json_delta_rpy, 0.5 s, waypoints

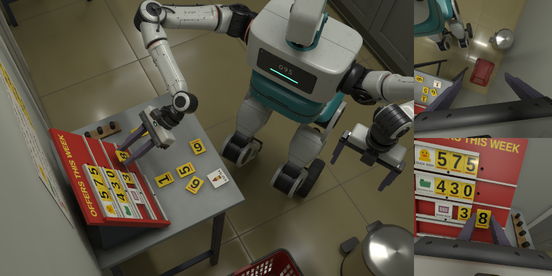R 627 -278 133, 72 -39 -57, -46 -89 2, 39. L 376 339 311, 0 0 -100, 0 100 0, 128. Camera 1073 293 1464, -42 -26 -87, -56 83 2

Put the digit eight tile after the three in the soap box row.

{"right": {"position": {"x": 1.8, "y": 1.2, "z": 1.3}, "rotation": {"roll": 0.9, "pitch": -0.8, "yaw": -0.8}, "grip": 0.00}, "left": {"position": {"x": 0.0, "y": -0.2, "z": 0.0}}}
